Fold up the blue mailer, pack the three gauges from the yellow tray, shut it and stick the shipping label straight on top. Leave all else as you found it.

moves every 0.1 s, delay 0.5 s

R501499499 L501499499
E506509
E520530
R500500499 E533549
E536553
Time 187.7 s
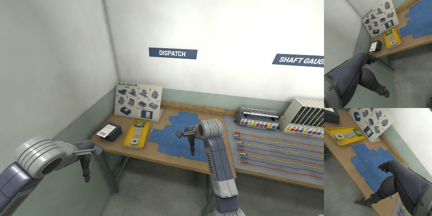C536 R533632361500600500485500599096t515488623i521606624m504606625r487607622l472604602e552631278 L432613321500600500515500401096t515512623i521394624m504394625r487393622l472396602e385603252 E491535

E525538
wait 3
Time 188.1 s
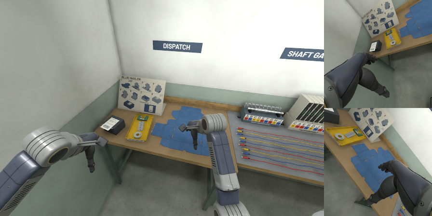C540 R539630360500600500489500599096t515488623i521606624m504606625r487607622l472604602e554629276 L436611324500600500511500401096t515512623i521394624m504394625r487393622l472396602e386602258 E494539

hold
hold
hold
B501499500
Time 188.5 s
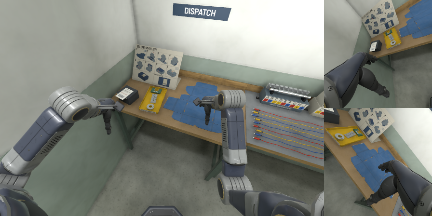C549 R553627357500600500500500600096t515488623i521606624m504606625r487607622l472604602e559626272 L447608332500600500500500400096t515512623i521394624m504394625r487393622l472396602e390598271 E500548

B504493497
B510483492
B517472487
B523462482
L506500502 B528454479
B531448477
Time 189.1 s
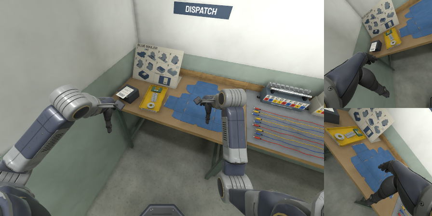C549 R553627357500600500500500600096t515488623i521606624m504606625r487607622l472604602e559626272 L447608333500600500500500400096t515512623i521394624m504394625r487393622l472396602e390598272 E500548

B531447476
B530448476
B529452478
B526457481
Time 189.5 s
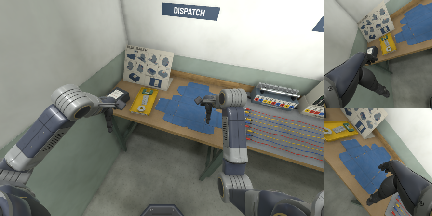C549 R554627357500600500500500600096t515488623i521606624m504606625r487607622l472604602e558626272 L449608333501600500500500400096t515512623i521394624m504394625r487393622l472396602e389598271 E500548

B520465484
B514475488
B508486493
hold
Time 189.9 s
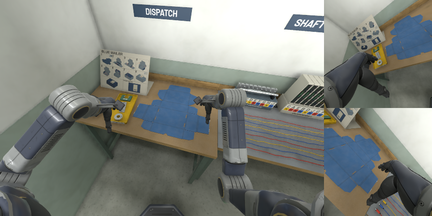C549 R553627356500600500500500600096t515488623i521606624m504606625r487607622l472604602e555626270 L447608332500600500500500400096t515512623i521394624m504394625r487393622l472396602e386598268 E500548

hold
hold
hold
hold
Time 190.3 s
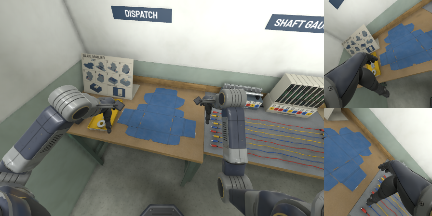C549 R552627356500600500500500600096t515488623i521606624m504606625r487607622l472604602e556626270 L447608332500600499500499400096t515512623i521394624m504394625r487393622l472396602e387598269 E500548

hold
hold
hold
hold
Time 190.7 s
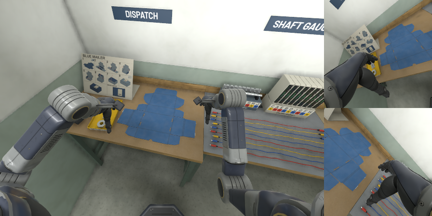C549 R553626357500600500500500600096t515488623i521606624m504606625r487607622l472604602e560626272 L447608333501600500500500400096t515512623i521394624m504394625r487393622l472396602e391598272 E500548

hold
R500501499 L501501499
R501505500e500504501 L501505499e500505501
R501510499e500511501 L501510499e500511501
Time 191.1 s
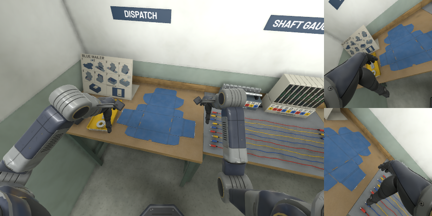C549 R553627356500600500500500600096t515488623i521606624m504606625r487607622l472604602e559626272 L447608333500600500500500400096t515512623i521394624m504394625r487393622l472396602e390598271 E500548

R501516499e500517502 L500515499e500516502
R500520499e500520500 L500520499e500521501
R500525499e500522498 L500525499e501524498
R500524499e500522498 L501525499e501524498
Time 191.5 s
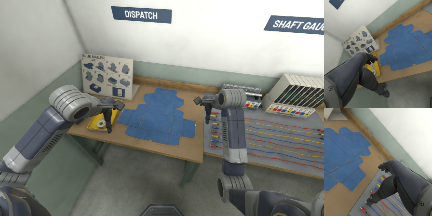C549 R553627357500600500500500600096t515488623i521606624m504606625r487607622l472604602e559626272 L447608333500600500500500400096t515512623i521394624m504394625r487393622l472396602e390598271 E500548

R501523498e500521499 L501523499e501522499
R501521499e500520500 L501520499e500521500
R500518499e500520501 L500518499e500519501
R500518499e500520502 L500518499e500520501
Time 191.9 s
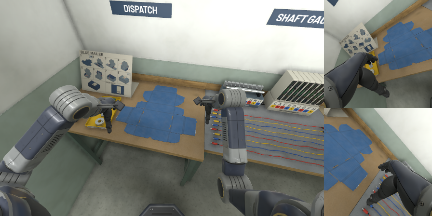C549 R553627357500600500500500600096t515488623i521606624m504606625r487607622l472604602e559625272 L447608333500600500500500400096t515512623i521394624m504394625r487393622l472396602e390597271 E500548

R500519499e500520501 L500520499e500520501
R500520499e500520501 L501520499e500520500
R501520499e500520500 L501519499e500520501
R501520499e500520501 L500519498e500520501
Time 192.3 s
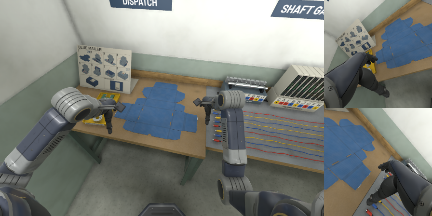C549 R553629357500600500500500600096t515488623i521606624m504606625r487607622l472604602e559625271 L447610333500600500500500400096t515512623i521394624m504394625r487393622l472396602e391598270 E500548

R500520499e500520501 L500520498e500521501
R500519499e500520501 L500519499e500520501
R500519499e500520501 L501519499e500520501
R501519499e500520501 L501519499e500520501
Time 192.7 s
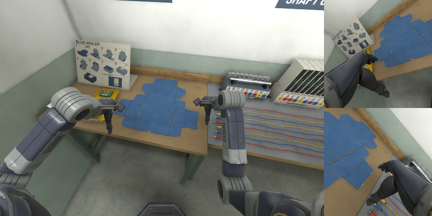C549 R553629357500600500500500600096t515488623i521606624m504606625r487607622l472604602e559625271 L447610333500600500500500400096t515512623i521394624m504394625r487393622l472396602e390598270 E500548

R500517499e501519502 L501517499e500519502
R500512499e501517505 L500512499e499515505
R501506499e501510504 L500506499e499508504
L500502499
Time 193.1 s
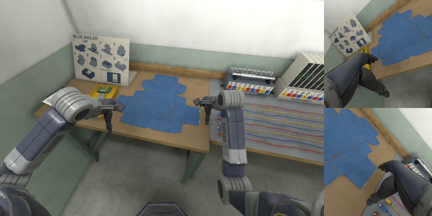C549 R553629357500600500500500600096t515488623i521606624m504606625r487607622l472604602e559625271 L447609333500600500500500400096t515512623i521394624m504394625r487393622l472396602e390598270 E500548

hold
hold
hold
hold
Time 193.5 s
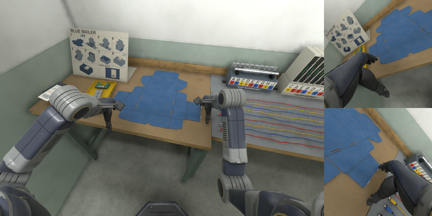C549 R553627357500600500500500600096t515488623i521606624m504606625r487607622l472604602e559625272 L447608333500600500500500400096t515512623i521394624m504394625r487393622l472396602e390597271 E500548

R490497512498504499500 L499505527499503501500
R481493524495507498500 L497510554497505503500
R478493529494508497500 L496513565496506503500e510483531
R479494528495508497500 L496513565497507503500e512482532
R480495525496508498500 L496511563498507503500e516482533
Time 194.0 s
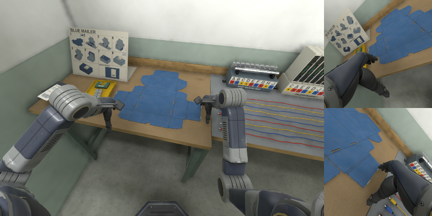C549 R553627357500600500500500600096t515488623i521606624m504606625r487607622l472604602e559626272 L447608333500600500500500400096t515512623i521394624m504394625r487393622l472396602e390598272 E500548

R483498522496507498500 L497510562498506503500e521481534
R486501517496505498500 L497510561498506503500e526480534
R490505513497504499500 L497512560498506502500e532480535
R494508508499503499500 L498515554499505502500e535482532
